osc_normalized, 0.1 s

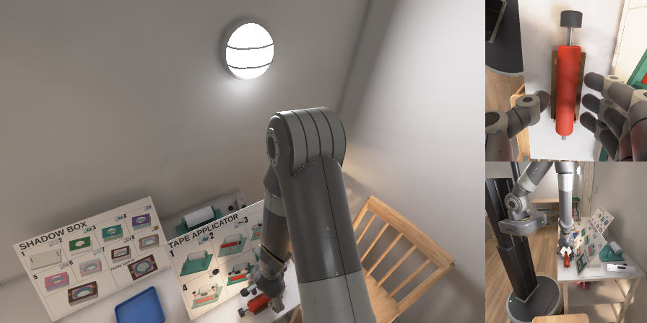R 362 68 52, 0 0 -100, 88 47 0, 41, tips 0 -33 175, 30 31 178, 0 31 178, -30 31 178. Base. Camera 26 156 937, 77 -1 -64, -1 -100 0

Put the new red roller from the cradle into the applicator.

[0.000, 0.000, -0.034, 0.000, 0.000, 0.000, 0.45, 0.000, 0.000, 0.000, 0.000, 0.000, 0.000, 0.000, 0.000, 0.000, 0.000, 0.000, 0.000, 0.000, 0.000, 0.000]
